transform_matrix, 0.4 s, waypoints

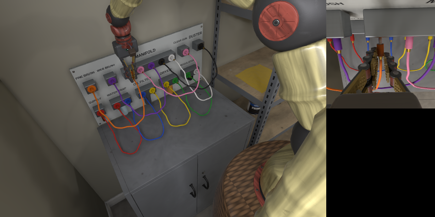R 728 223 299, 8 2 -100, 16 -99 0, 12. Base. Camera -45 309 781, 71 -19 -68, -36 -93 -11
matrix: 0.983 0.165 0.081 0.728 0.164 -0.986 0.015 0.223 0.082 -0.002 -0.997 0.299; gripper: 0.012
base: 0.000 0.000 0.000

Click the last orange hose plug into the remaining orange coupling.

matrix: 0.980 0.168 0.108 0.748 0.168 -0.986 0.015 0.227 0.109 0.004 -0.994 0.301; gripper: 0.000
